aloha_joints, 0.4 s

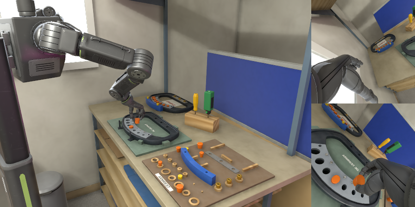R joints 70 35 -118 107 20 -71 112, 460 -133 110, 0 -3 -100, 98 -19 0, 24, tips 12 21 105, 20 58 105, 6 58 105, -9 36 47, -18 35 43. L joints -67 79 94 128 86 -81 27, 383 401 488, 0 0 -100, -100 0 0, 81, tips 13 10 103, 18 -89 104, 3 -90 105, -11 -90 102, -24 -88 86. Torso joints 890. Base. Camera -247 -1087 609, 62 71 -33, 74 -67 -2
[-1.162, 1.370, 1.647, 2.232, 1.509, -1.412, 0.469, 1.00, 0.013, 0.010, 0.103, 0.018, -0.089, 0.104, 0.003, -0.090, 0.105, -0.011, -0.090, 0.102, -0.024, -0.088, 0.086, 1.222, 0.604, -2.057, 1.870, 0.342, -1.245, 1.962, 0.30, 0.012, 0.021, 0.105, 0.020, 0.058, 0.105, 0.006, 0.058, 0.105, -0.009, 0.036, 0.047, -0.018, 0.035, 0.043, 0.890, 0.000, 0.000, 0.000]

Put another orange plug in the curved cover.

[-1.163, 1.368, 1.646, 2.234, 1.509, -1.410, 0.469, 1.00, 0.013, 0.010, 0.103, 0.018, -0.089, 0.104, 0.003, -0.090, 0.105, -0.011, -0.090, 0.102, -0.024, -0.088, 0.086, 1.223, 0.227, -2.063, 1.552, 0.442, -1.161, 1.702, 0.11, 0.012, 0.031, 0.103, 0.019, 0.052, 0.104, 0.006, 0.053, 0.104, -0.009, 0.036, 0.047, -0.018, 0.035, 0.043, 0.891, 0.000, 0.000, 0.000]
